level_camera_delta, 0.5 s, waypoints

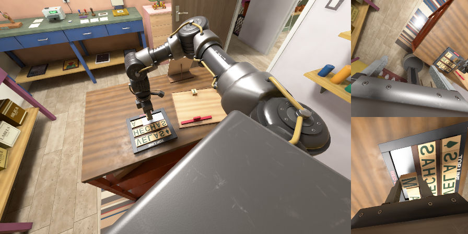R -152 554 451, 0 100 0, 40 0 -92, 42. L -549 177 166, 0 100 1, 73 0 69, 110. Base. Head -43 53. Camera 1490, -1 79 61, 100 1 0

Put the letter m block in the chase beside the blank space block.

R475509492500500500491 L500499500499501500500 B500500500
